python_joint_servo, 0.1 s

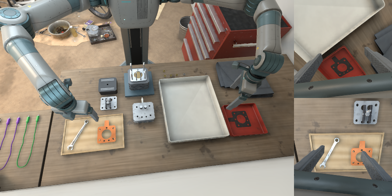R joints 106 37 -111 75 -74 83 -135, 716 -304 127, -1 0 -100, 16 99 -1, 111. L joints 110 51 -114 77 -78 82 -97, 689 450 138, 4 1 -100, -86 50 -3, 128. Torso joints 671. Base. Camera 973 -44 813, -43 7 -90, 12 99 2
right.servo_j([1.853, 0.639, -1.945, 1.314, -1.299, 1.444, -2.363])
right.gripper.move(0.111)
left.servo_j([1.914, 0.886, -1.986, 1.351, -1.354, 1.440, -1.686])
left.gripper.move(0.128)
torso.move(0.671)
base.move(0.000, 0.000, 0.000)

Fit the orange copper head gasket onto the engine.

right.servo_j([1.763, 0.468, -1.914, 1.109, -1.301, 1.419, -2.499])
left.servo_j([1.997, 0.924, -1.944, 1.588, -1.327, 1.520, -1.765])
